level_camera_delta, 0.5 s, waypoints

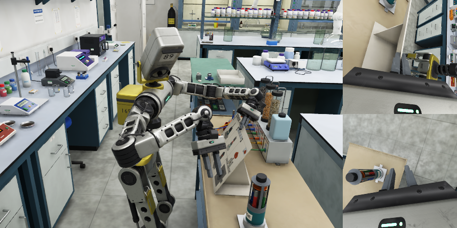R 162 572 848, 22 87 -45, -89 0 -45, 27. L 377 631 1343, -42 67 -61, -87 -49 6, 3. Base. Camera 886, 1 38 92, 100 -2 0

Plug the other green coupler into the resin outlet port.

R500500500 L500499500500501500547 B500500500
